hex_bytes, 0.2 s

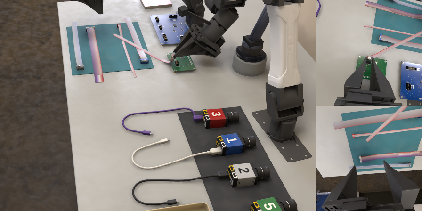R -165 696 1378, 3 100 0, 31 -1 -95, 75. L 85 757 1215, -60 79 -12, -20 0 98, 16. Camera 811, 2 62 78, 100 -4 0

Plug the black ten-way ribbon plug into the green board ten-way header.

8008008008008008000007AA8018127D183C814EA2
